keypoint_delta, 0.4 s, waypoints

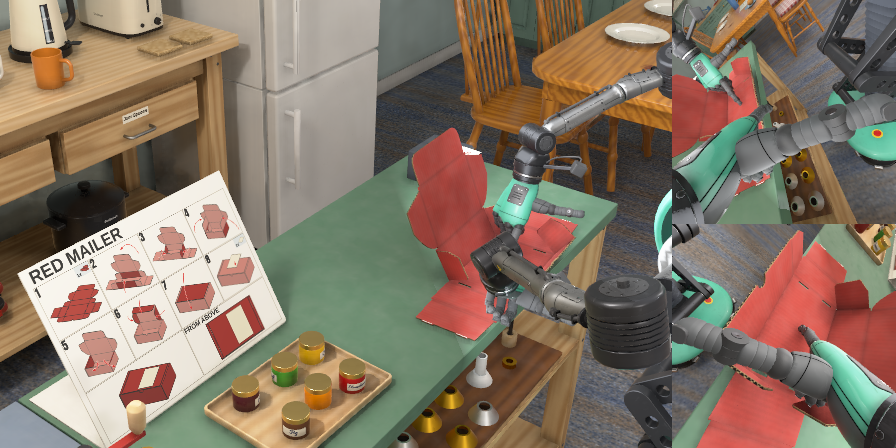R 408 968 1601, 24 93 29, -60 38 -71, 75, tips 122 2 32, 28 149 89, 6 34 82, -9 30 78, -19 32 72. L 314 944 1242, -4 99 -9, -48 -10 -87, 72, tips 122 -1 31, 26 -143 97, 6 -33 82, -8 -30 78, -19 -32 72. Base. Camera 1805, 1 50 86, 100 -1 0

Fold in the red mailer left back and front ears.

R497513496501494499522493524t500499499i498491511m500500500r499500500l501500500 L488530514498501499505500505t500501500i500500500m500500501r500500500l501500500 B500500500
